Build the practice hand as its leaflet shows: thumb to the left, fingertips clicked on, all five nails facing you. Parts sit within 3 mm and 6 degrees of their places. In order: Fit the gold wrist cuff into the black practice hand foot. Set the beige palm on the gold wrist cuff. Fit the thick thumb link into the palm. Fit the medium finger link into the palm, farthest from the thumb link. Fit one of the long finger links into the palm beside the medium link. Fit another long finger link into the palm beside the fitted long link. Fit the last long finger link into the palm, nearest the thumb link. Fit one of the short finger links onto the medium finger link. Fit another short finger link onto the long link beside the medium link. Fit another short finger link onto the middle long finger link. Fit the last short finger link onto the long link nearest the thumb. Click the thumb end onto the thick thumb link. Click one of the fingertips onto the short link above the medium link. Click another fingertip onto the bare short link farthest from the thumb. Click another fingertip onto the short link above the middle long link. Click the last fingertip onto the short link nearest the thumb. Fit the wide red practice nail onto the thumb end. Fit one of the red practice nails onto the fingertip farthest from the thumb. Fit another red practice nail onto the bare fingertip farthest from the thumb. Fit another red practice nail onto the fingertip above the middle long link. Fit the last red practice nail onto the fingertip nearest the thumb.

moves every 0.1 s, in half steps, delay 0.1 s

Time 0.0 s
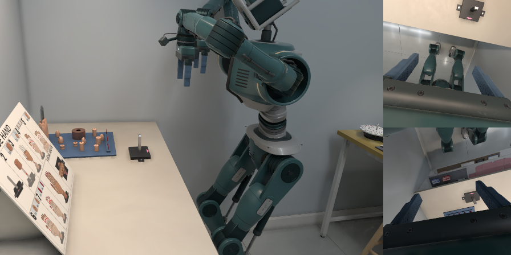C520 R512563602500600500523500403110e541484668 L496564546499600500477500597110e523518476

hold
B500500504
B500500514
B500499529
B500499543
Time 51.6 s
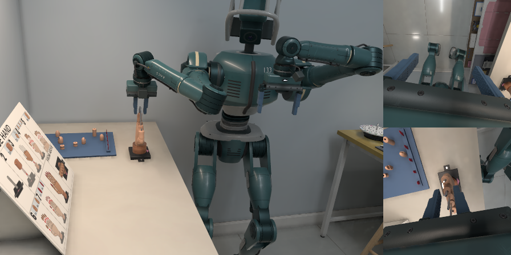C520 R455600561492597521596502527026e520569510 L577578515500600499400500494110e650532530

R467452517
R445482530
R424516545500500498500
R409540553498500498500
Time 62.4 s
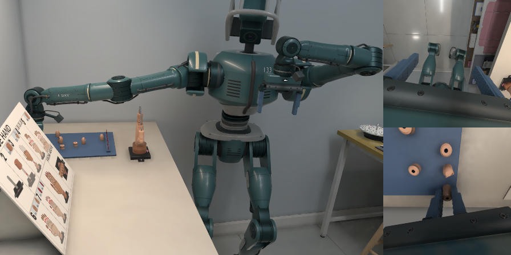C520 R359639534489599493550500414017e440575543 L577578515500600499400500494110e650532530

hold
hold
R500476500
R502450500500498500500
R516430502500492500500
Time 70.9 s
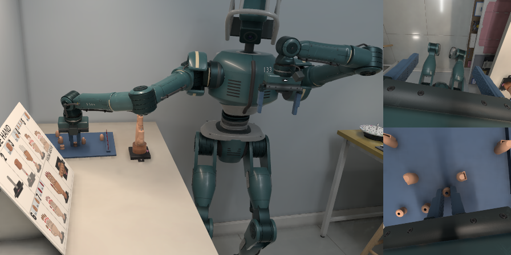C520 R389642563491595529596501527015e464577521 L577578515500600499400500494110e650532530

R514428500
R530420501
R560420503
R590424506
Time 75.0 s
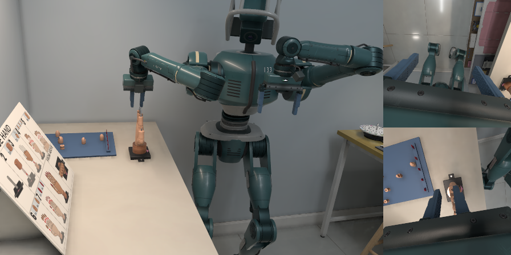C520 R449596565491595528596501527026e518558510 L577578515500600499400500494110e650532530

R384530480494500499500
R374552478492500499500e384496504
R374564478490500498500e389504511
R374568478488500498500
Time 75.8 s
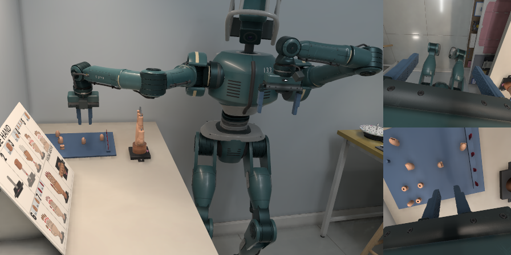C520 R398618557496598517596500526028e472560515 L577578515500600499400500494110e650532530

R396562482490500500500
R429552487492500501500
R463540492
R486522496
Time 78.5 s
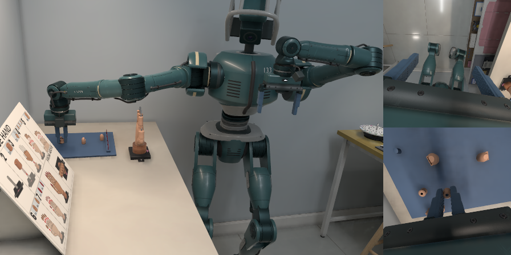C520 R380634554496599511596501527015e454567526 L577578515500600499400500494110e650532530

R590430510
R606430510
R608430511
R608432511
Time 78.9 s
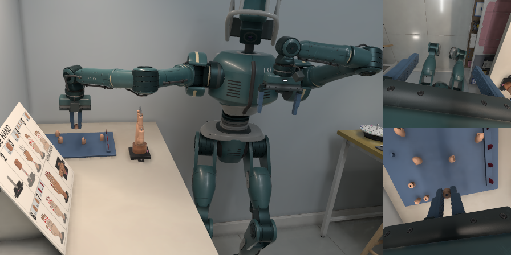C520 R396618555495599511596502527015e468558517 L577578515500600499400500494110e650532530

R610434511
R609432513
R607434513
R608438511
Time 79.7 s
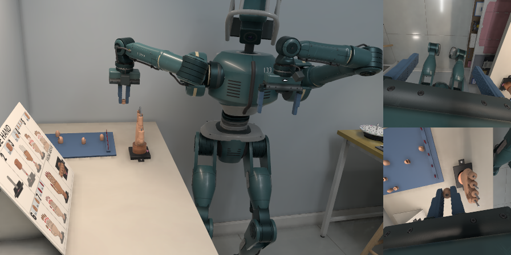C520 R442591560495599511596502527015e506547510 L577578515500600499400500494110e650532530

R558500507
R532504505
R510502502500500498500
hold
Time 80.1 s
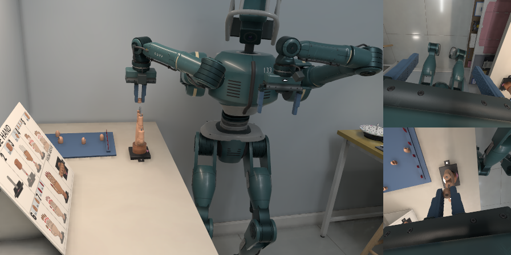C520 R455590561495599511596502527015e518548511 L577578515500600499400500494110e650532530

R500500500
R500502500
R500510500
R500518500
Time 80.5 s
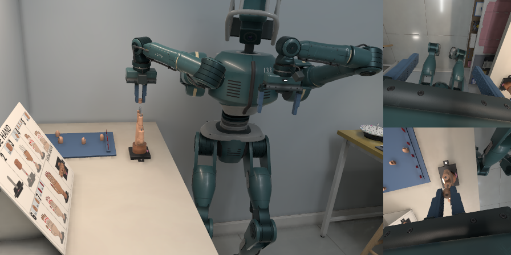C520 R455591561496599511596501527015e517548511 L577578515500600499400500494110e650532530

R500520500
R498520500
R500524500
R500530500
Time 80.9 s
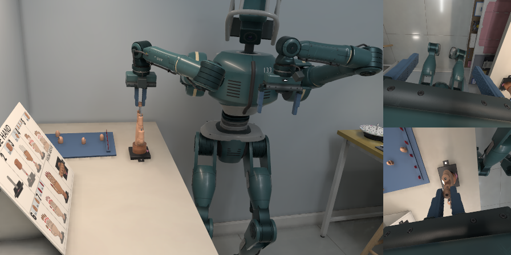C520 R455595561496599511596501527015e517550511 L577578515500600499400500494110e650532530

R500528500
R500522500
hold
hold
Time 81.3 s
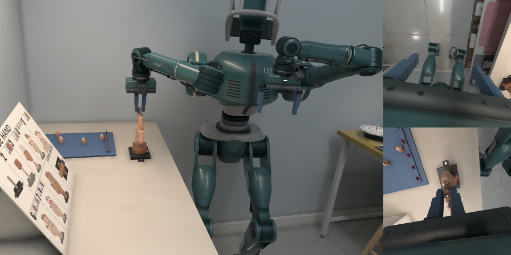C520 R455600561496599511596501527015e517554510 L577578515500600499400500494110e650532530

hold
R500500500500502500510
hold
R500500500500500500500
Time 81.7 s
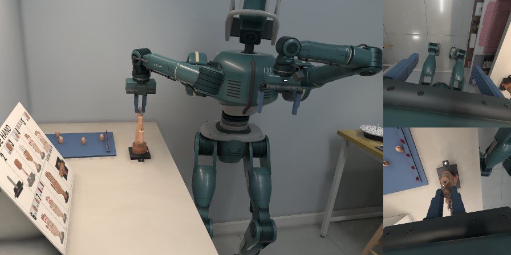C520 R455601561496599511596501526021e517554510 L577578515500600499400500494110e650532530

hold
R500486500
R498460500
R482450497
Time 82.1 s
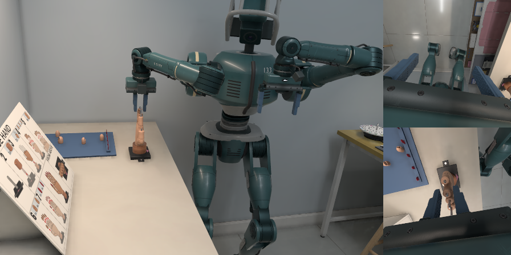C520 R455598561496599511596501527025e517554510 L577578515500600499400500494110e650532530

R456460495
R423486490500500500503
R393514485498500500500
R377536485496500499500
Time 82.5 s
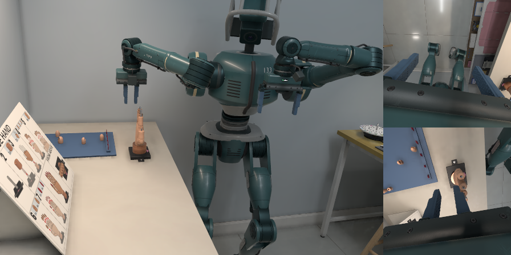C520 R443592560496599511596501527028e509548510 L577578515500600499400500494110e650532530

R369552484494500499500
R369562484494500499500
R371564484494500499500
R371564484494500501500
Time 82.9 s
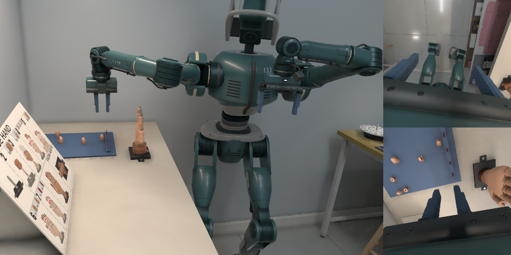C520 R416603556498600508596500527028e484550512 L577578515500600499400500494110e650532530

R371564484494500501500
R371566484494500501500
R371566484492500501500
R377562485
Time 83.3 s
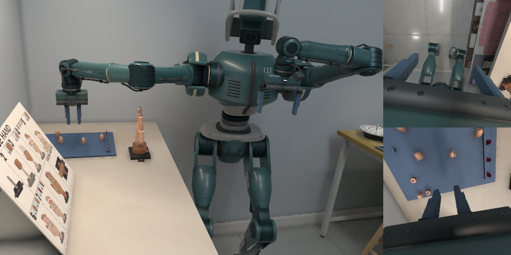C520 R389617553500600504596499527028e462556521 L577578515500600499400500494110e650532530

R389556485494500501500
R409548488
R440542493496500501500
R468534495
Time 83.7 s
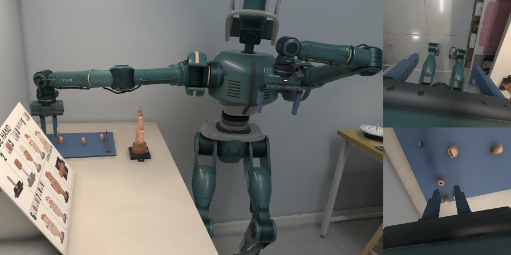C520 R368628551500600500596500527028e443563538 L577578515500600499400500494110e650532530

R488518496
hold
hold
R500522500
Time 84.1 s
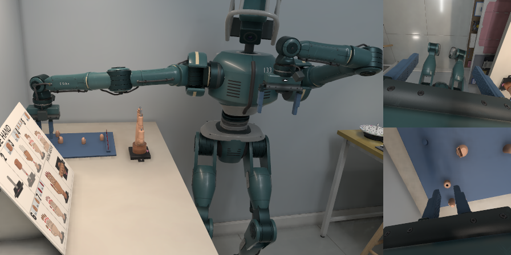C520 R365631550500600499596500527028e439566542 L577578515500600499400500494110e650532530

R500546500500500502500
R500554500
R500548498
R500528500
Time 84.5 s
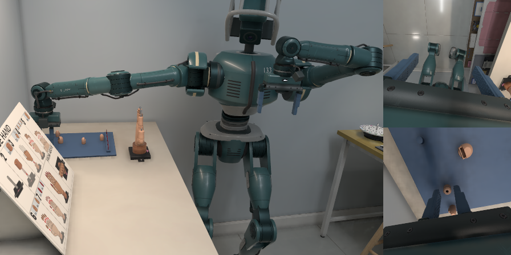C520 R365640550499600499596501527028e439569543 L577578515500600499400500494110e650532530

hold
R500500500
R500500500500500500480
hold
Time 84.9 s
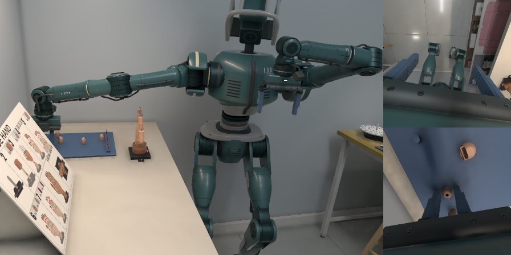C520 R365642550499600499596501527027e439571543 L577578515500600499400500494110e650532530

hold
hold
hold
hold
R500472500
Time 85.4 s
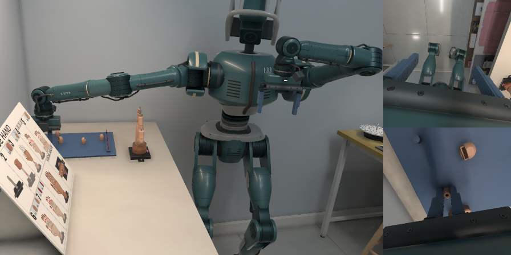C520 R365642550499600499596501527015e439571543 L577578515500600499400500494110e650532530

R504446501
R524426500
R546420501
R576424504
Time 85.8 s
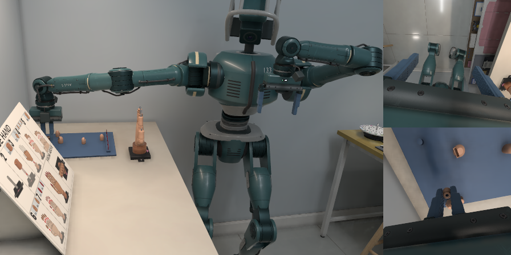C520 R368631550499600499596501527015e441566540 L577578515500600499400500494110e650532530

R602434506
R618438506
R624436507
R628434510
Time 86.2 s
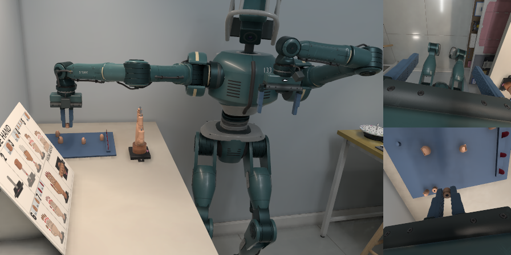C520 R386618551498600499596502527015e457555524 L577578515500600499400500494110e650532530

R628434510
R628434508
R628434508
R628436508
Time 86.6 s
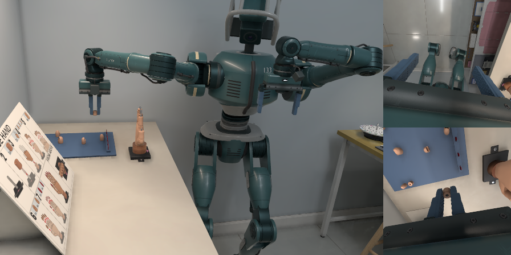C520 R416602553498600499596502527015e479547514 L577578515500600499400500494110e650532530

R626440507
R624452507
R620468509
R600484507
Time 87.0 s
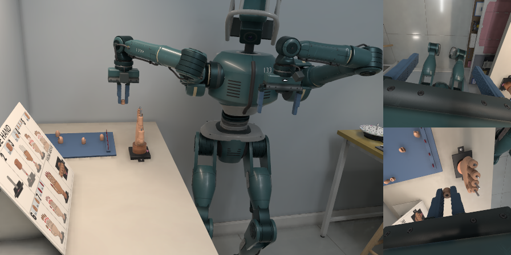C520 R443590555498600499596502527015e502542511 L577578515500600499400500494110e650532530

R576498506
R544504503
hold
hold
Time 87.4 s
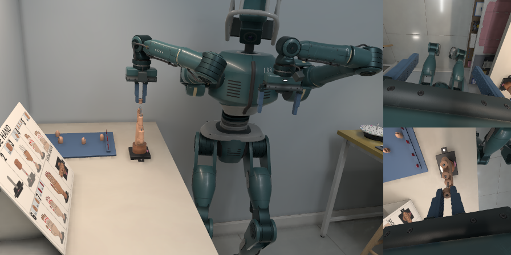C520 R456589555498600499596502527015e518544512 L577578515500600499400500494110e650532530

hold
R500510500
R500518502
R500520502
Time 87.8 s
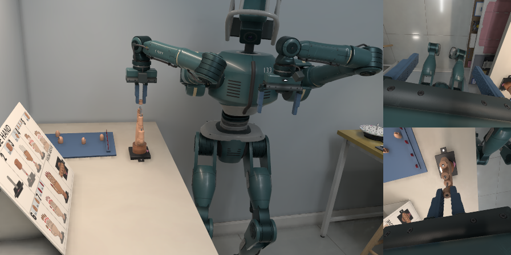C520 R456591555499600500596501527015e518544512 L577578515500600499400500494110e650532530

R500520500
R500526500
R500530500
R502528500
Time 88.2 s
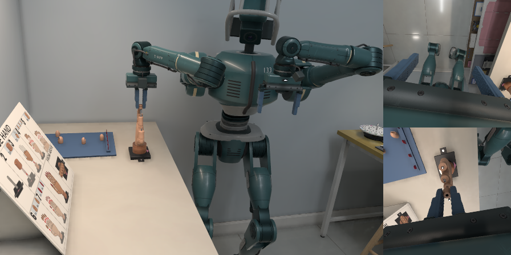C520 R456596556499600500596501527015e517547511 L577578515500600499400500494110e650532530

R502520500
R500510500
R500504500
hold
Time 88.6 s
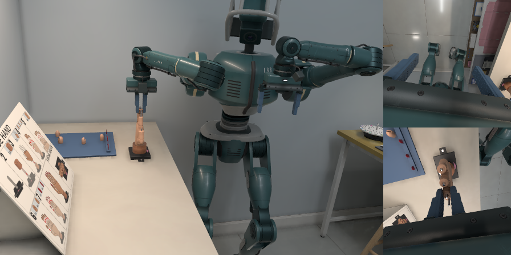C520 R456599556499600500596501527015e517550511 L577578515500600499400500494110e650532530

hold
R500500500500500500510
hold
hold
hold
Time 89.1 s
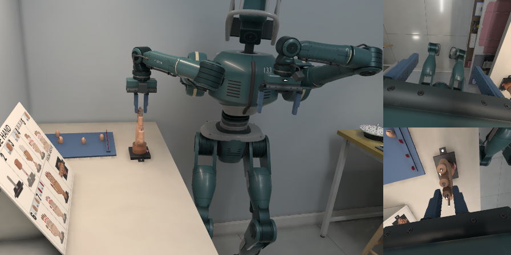C520 R456599556499600500596501527025e517550511 L577578515500600499400500494110e650532530

R500496500
R498474500
R494452497
R475454494
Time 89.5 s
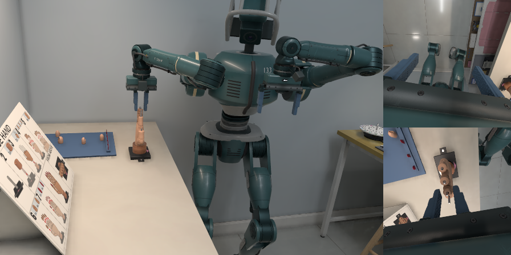C520 R456596555499600499596501527025e517549511 L577578515500600499400500494110e650532530

R449472490500502500503
R418498483500508500500
R394522478500516500500e410504494
R382544476500528500500
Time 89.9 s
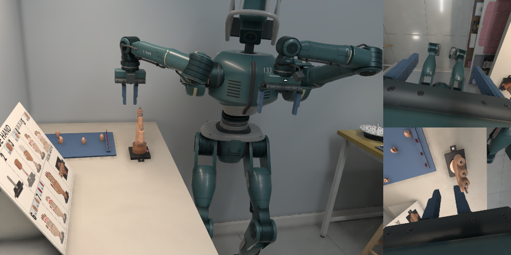C520 R443592553499600500597501523028e508545511 L577578515500600499400500494110e650532530

R380560477500534502500
R382568478500538502500
R382568476500540502500
R382568476498540502500
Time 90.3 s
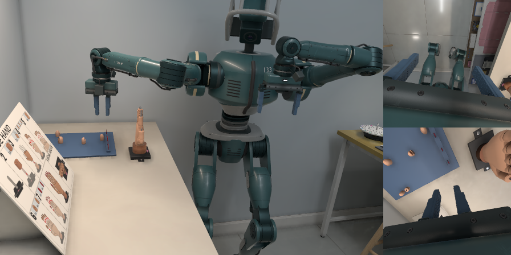C520 R418604548500600500600500498028e487551511 L577578515500600499400500494110e650532530

R382570476498540502500
R382570476500542502500
R384568476500540502500
R392564479500536502500
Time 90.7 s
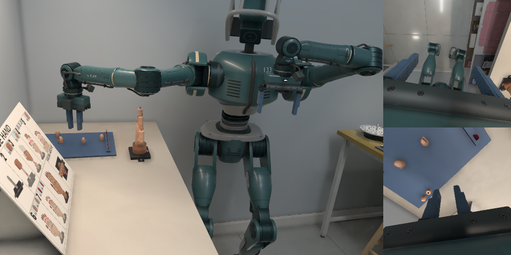C520 R394618543500600500595500469028e467559517 L577578515500600499400500494110e650532530

R406558481498532502500
R437548486498522502500
R469536493499512504500
R490520496
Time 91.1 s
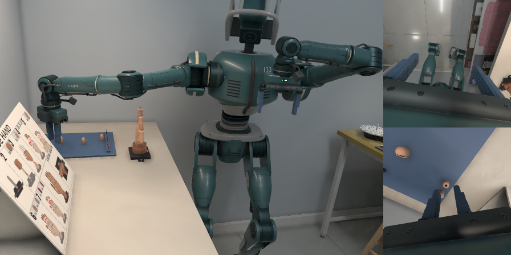C520 R377630540501600499587499452028e452566528 L577578515500600499400500494110e650532530

hold
hold
hold
R500522500
R500546500
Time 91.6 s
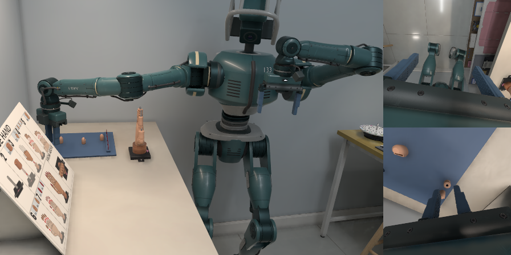C520 R376631540499600499587500451028e451567529 L577578515500600499400500494110e650532530

R498554500
R500548500
R500528500
R500510500
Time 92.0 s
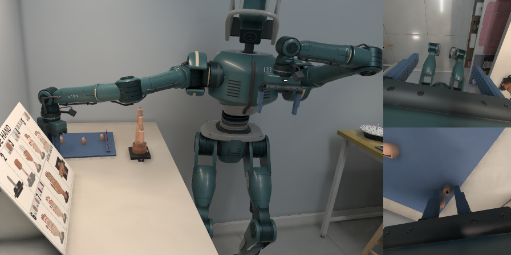C520 R376641540499600499587500451028e450572530 L577578515500600499400500494110e650532530

R500500500498500500500
R500500500498500500480
hold
hold
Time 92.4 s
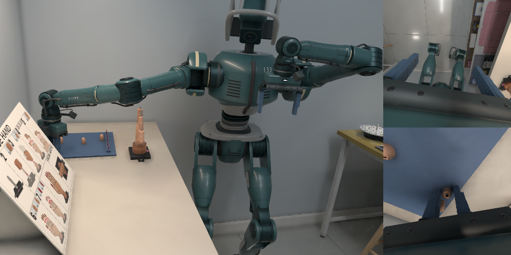C520 R376642540499600499587500450022e450572530 L577578515500600499400500494110e650532530

hold
hold
hold
R500474500
R502448500
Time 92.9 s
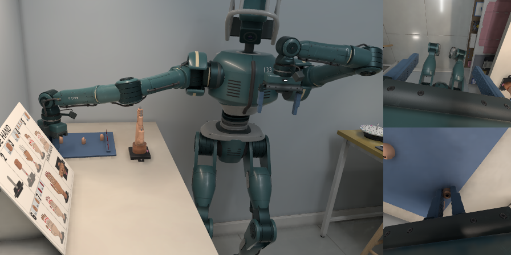C520 R376642539499600498587500451015e450572530 L577578515500600499400500494110e650532530

R516430502500494498500
R536424506502488498500
R568424508502478500500
R597430511500468500500
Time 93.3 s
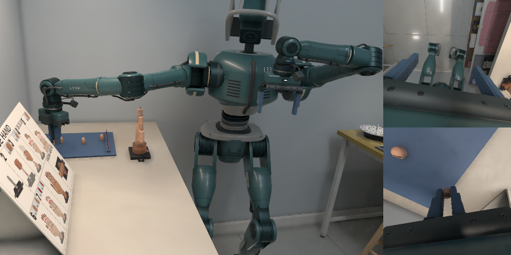C520 R380629540500600499589500454015e454565526 L577578515500600499400500494110e650532530

R613434514500462498500
R615434516500462498500
R615434516502462498500
R617434516502462498500e596470470
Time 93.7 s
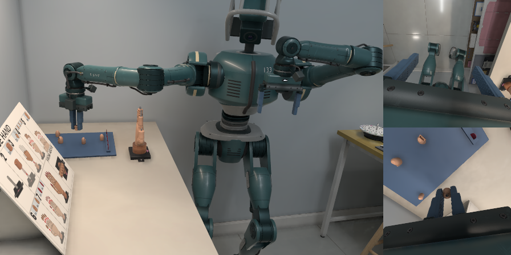C520 R401614543499600498598501478015e472556515 L577578515500600499400500494110e650532530

R617434516503460496500e594472478
R617434516501460496500
R615436516500464498500
R615442514500466498500
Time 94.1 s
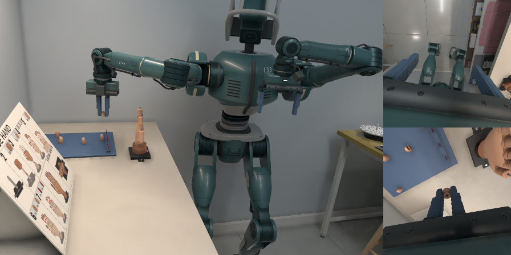C520 R426600546499600499600501506015e493549510 L577578515500600500400500494110e650532530

R611458515502472498500
R605474514502482498500
R585490511502492498500
R563500510
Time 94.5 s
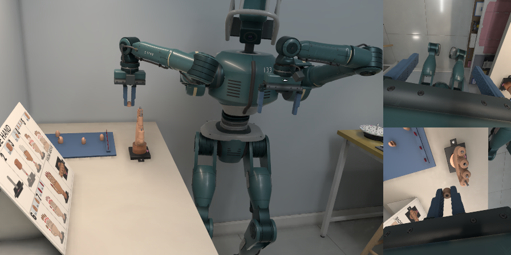C520 R449590549498600499597502525015e514545511 L577578515500600500400500494110e650532530

R533504507
hold
hold
hold
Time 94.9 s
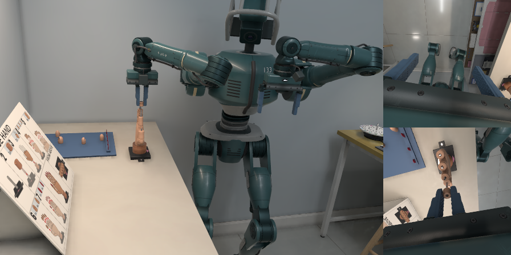C520 R458590550499600499596501526015e522546513 L577578515500600499400500494110e650532530

R500510500498498500500
R500518500
R500520500
R500520500
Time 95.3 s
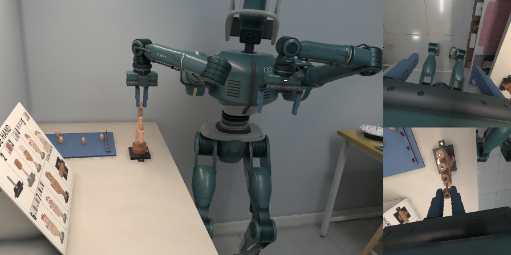C520 R457592550500600499596501527015e522547512 L577578515500600499400500494110e650532530

R500526500
R502530500
R502528500
R500522500
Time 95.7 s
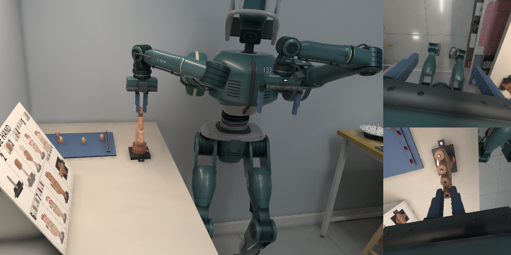C520 R458598550500600499596501527015e522550512 L577578515500600499400500494110e650532530

R500512500
hold
hold
R500500500500500500510
